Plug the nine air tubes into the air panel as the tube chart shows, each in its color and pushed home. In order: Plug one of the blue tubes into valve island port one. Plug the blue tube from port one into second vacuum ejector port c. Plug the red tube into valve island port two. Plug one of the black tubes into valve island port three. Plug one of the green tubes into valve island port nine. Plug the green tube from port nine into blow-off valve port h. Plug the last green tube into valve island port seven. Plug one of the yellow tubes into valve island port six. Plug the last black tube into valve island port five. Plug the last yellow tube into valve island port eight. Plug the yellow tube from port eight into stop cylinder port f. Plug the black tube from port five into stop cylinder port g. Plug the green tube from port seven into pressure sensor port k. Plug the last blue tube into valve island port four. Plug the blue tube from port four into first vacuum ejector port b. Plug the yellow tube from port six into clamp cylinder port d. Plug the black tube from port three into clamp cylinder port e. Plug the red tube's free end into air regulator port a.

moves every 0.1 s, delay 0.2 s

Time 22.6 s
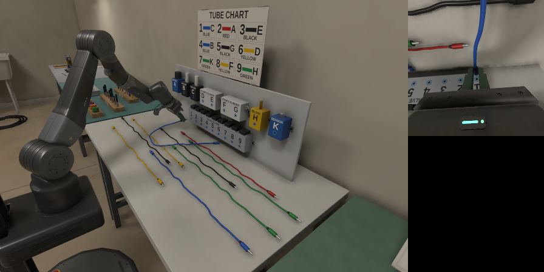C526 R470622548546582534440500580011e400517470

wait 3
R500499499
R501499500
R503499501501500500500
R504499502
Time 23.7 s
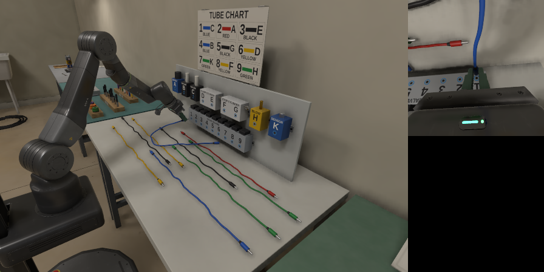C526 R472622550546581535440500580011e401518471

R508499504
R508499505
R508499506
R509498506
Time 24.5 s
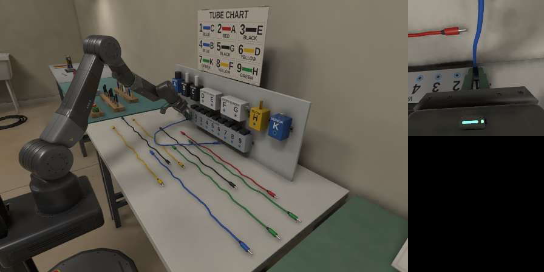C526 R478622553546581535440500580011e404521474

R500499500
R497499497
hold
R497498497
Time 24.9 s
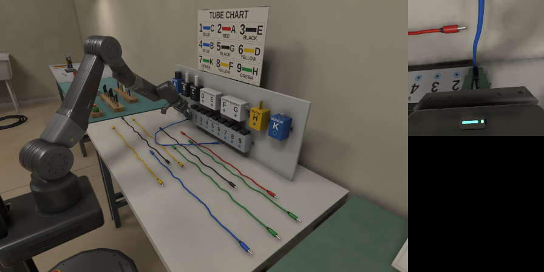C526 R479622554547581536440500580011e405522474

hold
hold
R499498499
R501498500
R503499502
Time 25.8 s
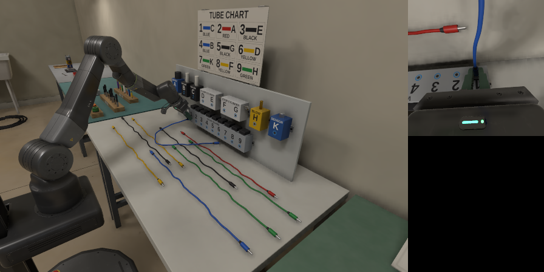C526 R479622554546581535440500580011e405522475

R499499499
R498499498
hold
hold
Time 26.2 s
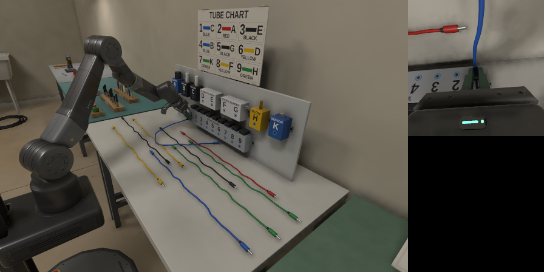C526 R479622554547581536440500580011e405522474

R499499499500500500510
R499499499500500500506
hold
hold
hold
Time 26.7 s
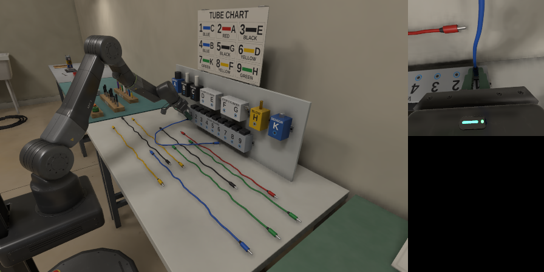C526 R479622554547580536440500580011e405521474

hold
R499499498
hold
R499498498500500500483
hold
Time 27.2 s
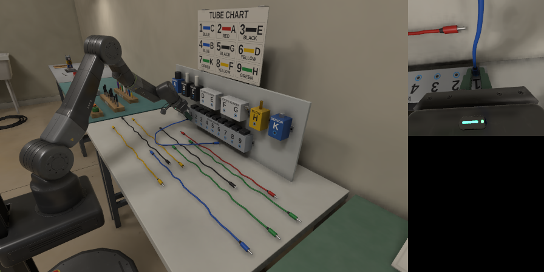C526 R478622554547581536439500580017e404521474

R499499498
hold
hold
hold
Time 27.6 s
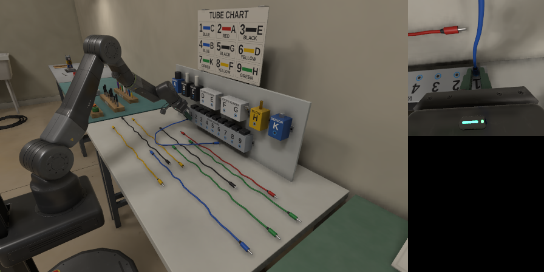C526 R478622554547581536440500580012e404521474

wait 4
R499499499
hold
hold
R500499500
R502499501
R503499502
R504499503
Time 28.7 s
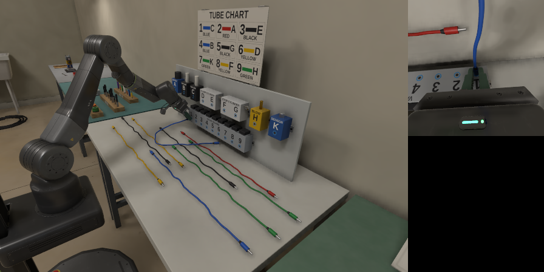C526 R478622554547581536440500580011e404521474

hold
hold
R501500501
R498500499
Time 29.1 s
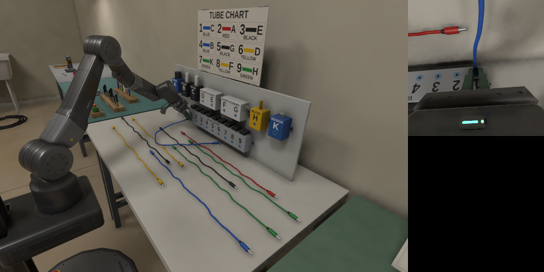C526 R478622554546581535440500580011e404522474

R497499498
hold
hold
R498499498500500500511
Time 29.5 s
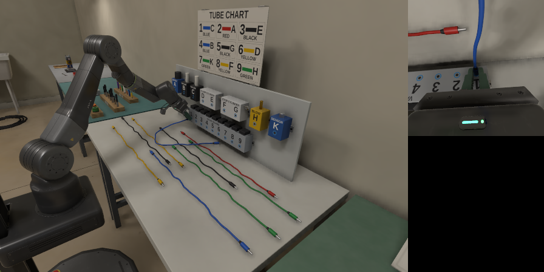C526 R478622554547580536440500580011e404521474

hold
hold
hold
hold
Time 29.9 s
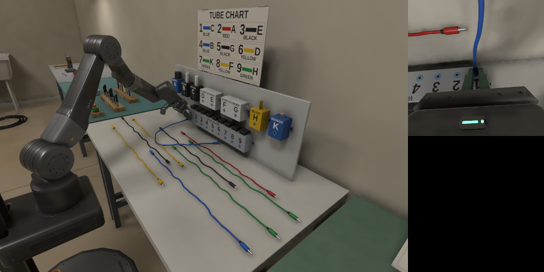C526 R478622554548580536440500580011e404521474

hold
R498497497500501500500
R494492494500503500500
R491486488500505500500
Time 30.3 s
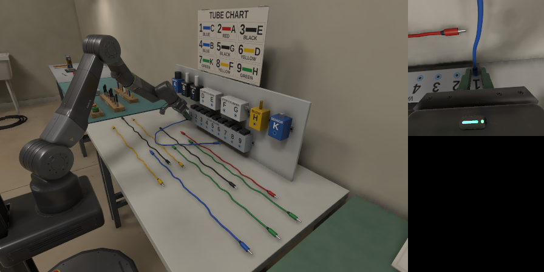C526 R477622553547580536440500580022e404521474

R491483481500507501500
R499486473500507501500
R512495467500505500500
R524505463500503500500
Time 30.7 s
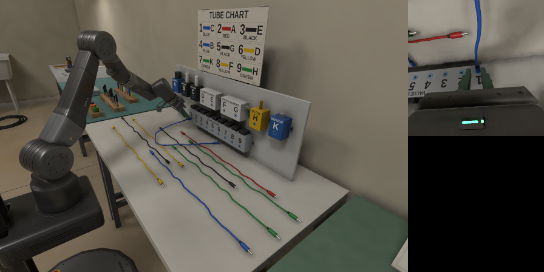C526 R474617549549581532445500584022e401517470

R531510461
R534512460
R535512460500500501500
R535512460
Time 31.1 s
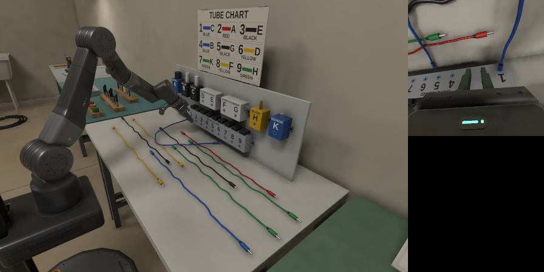C526 R482617536551581530450500586022e405514464

R535512460
R532512463499500500500
R528511467
R521507475
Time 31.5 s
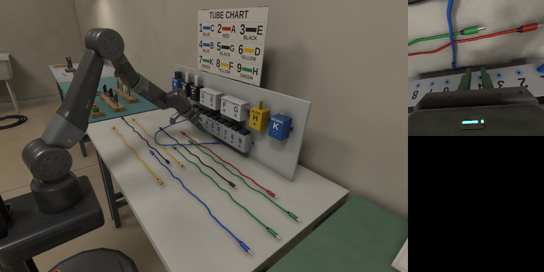C526 R497623519550581530450499586022e414515459

R514504483500501500500
R507502491
R502501496
hold
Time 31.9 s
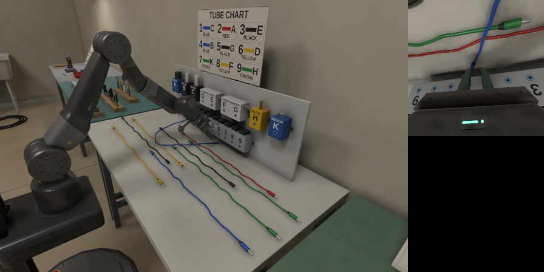C526 R509627506550582529450499587022e421517456

hold
hold
hold
R499499500
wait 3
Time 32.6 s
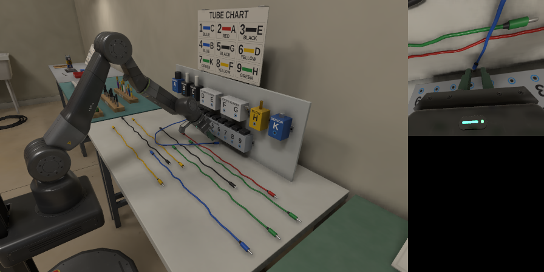C526 R510628505550582529450499587022e421518455

R502502501499499501506
R505505502
R509510504499498502500
R511513505499497502500
R511513505499498501500
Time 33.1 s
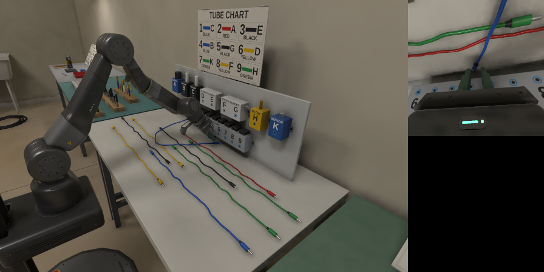C526 R511630506548583529449500586022e423519456

R509511504
R506508503500499500500
R503505502500499500472
R502501501500500500500
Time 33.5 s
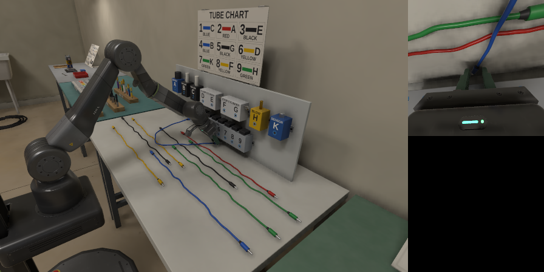C526 R516635509546584529447500585028e428524459

hold
R499499499
hold
hold
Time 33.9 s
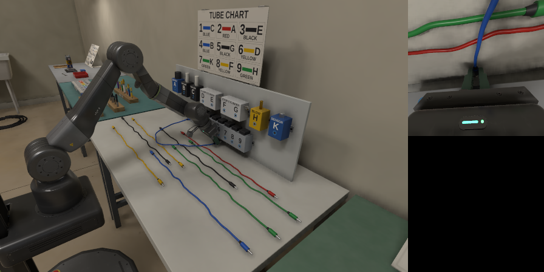C526 R517636509546584529447500585012e429526460

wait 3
R495497497500499500500
R490494493500498500500
R484487489500497500500
R478481487500496500500
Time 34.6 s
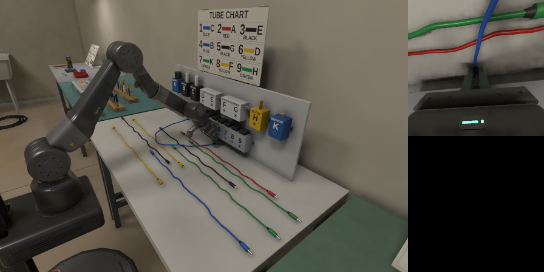C526 R516636509546584529446500584011e428525460

R477472490500496500500
R478465496500496500500
R481459504500498500500
R483455510
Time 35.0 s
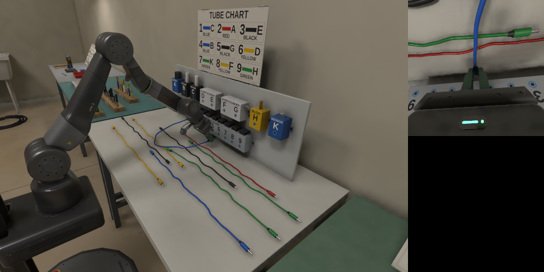C526 R508628504544584532442500581011e421517454

R483454517500501500500
R481457521
R478462525500501499500
R476466528501502499500
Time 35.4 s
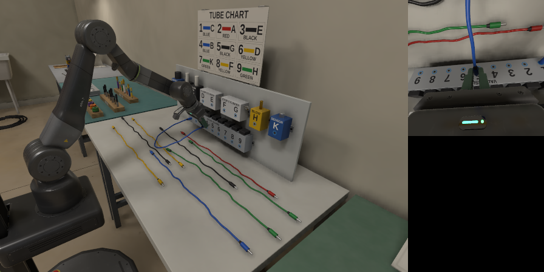C526 R500609508544584532441500581011e410508448

R472471532
R469476535501502500500
R467479538500502499500
R467482538500502499500
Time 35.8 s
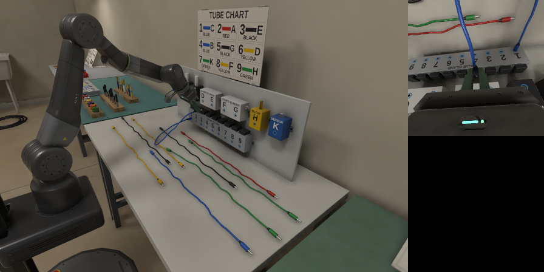C526 R490595520546583532443500582011e401505448

R473486536501501499500
R481491532
R493497526501497500500
R503502519501495500500
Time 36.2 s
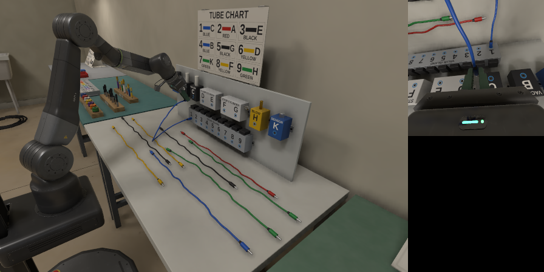C526 R476587537548582531445501584011e394505453

R507504511501496500500
R506503506500497500500
R503501502500498500500
hold
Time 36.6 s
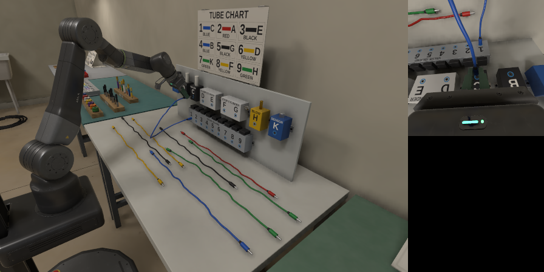C526 R476588546546582533441500581011e396508458

hold
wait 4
R500499498
hold
hold
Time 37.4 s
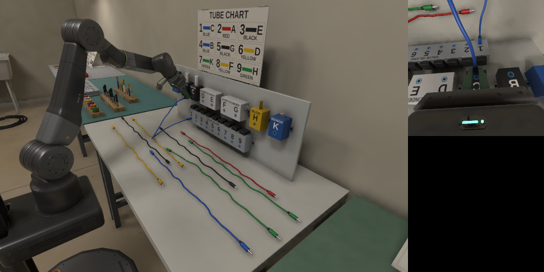C526 R477588547546582534440500580011e396508459

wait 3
R501499500500500501500
R503499501499500502500
R506499503
R508500505
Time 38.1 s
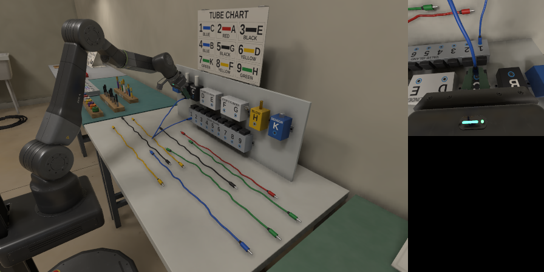C526 R477588547545583534440500580011e397508459

R509499505
R509499505
R509499505
R508499505
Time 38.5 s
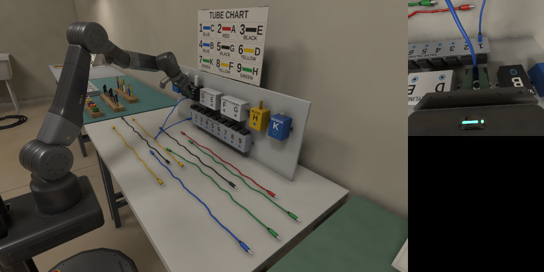C526 R480588549544584533440500580011e399511461

R508499505501500499500
R504499502
R501499500
R499499498
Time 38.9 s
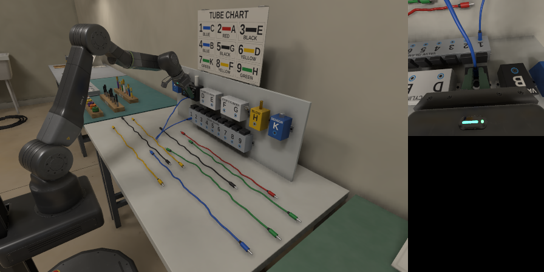C526 R481588550543584532440500580011e400512463

R498499498
hold
hold
R499499498500500500510
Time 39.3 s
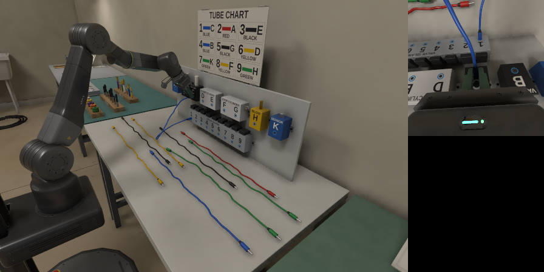C526 R481588550544583533440500580011e400511462

hold
hold
hold
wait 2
R497496497500501500500
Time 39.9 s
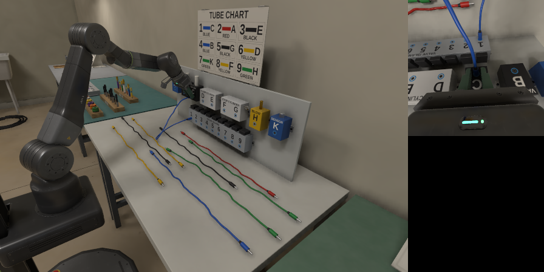C526 R481588550544583533440500580021e400511462

R493491493500503500500
R491486487500507500500
R491483478500510500500
R498488469500513500500
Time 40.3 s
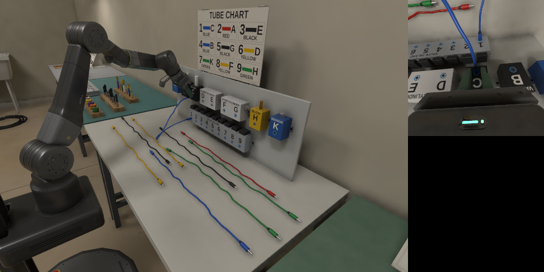C526 R479586548545584532442500582021e398510461

R511498462500514500500
R523509457500514500500
R530513454500515500500
R531515453500515499500
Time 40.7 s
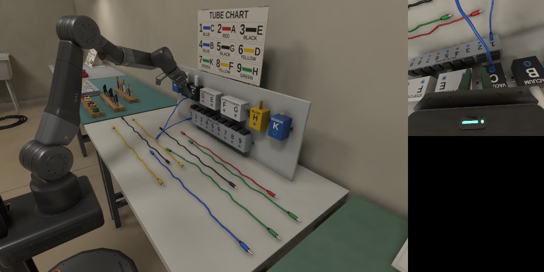C526 R482583534550583522459500591021e396506455

R531516453500515499500
R531516452500515500500
R531515453500515500500
R531515453500515499500
